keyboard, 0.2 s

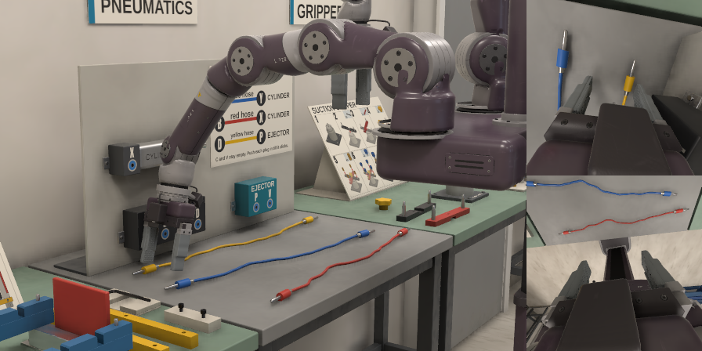R 176 142 1594, 0 100 0, 54 0 84, 94. L -205 460 1549, -16 97 -20, -77 0 63, 76. Base. Camera 488, 0 18 98, 100 0 0

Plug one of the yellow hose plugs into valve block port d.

L> f10
